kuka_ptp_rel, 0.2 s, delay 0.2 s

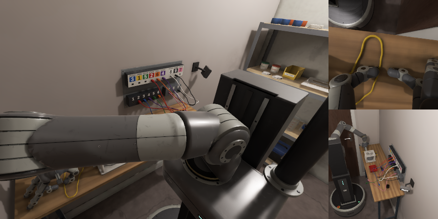R joints 17 79 -48 87 -89 -58 97, 442 -450 827, 3 0 -100, 100 5 3, 19, tips 0 -22 158, 30 118 163, 0 21 160, -30 122 159. Torso joints 919. Base. Camera 359 144 1562, -54 -64 -55, -79 61 7

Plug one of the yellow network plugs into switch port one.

GRIP(22.8)
SET_index({index_x 0.0, index_y -1.3, index_z 0.9})
